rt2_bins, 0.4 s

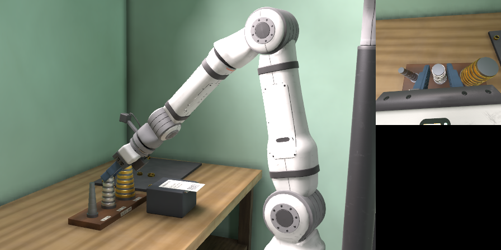R 577 -64 113, 72 4 -69, 5 -100 0, 35. Base. Camera -77 1003 465, 36 -92 -17, -93 -37 2

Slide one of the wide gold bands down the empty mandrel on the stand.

0 133 120 147 128 128 128 173 128 128 128
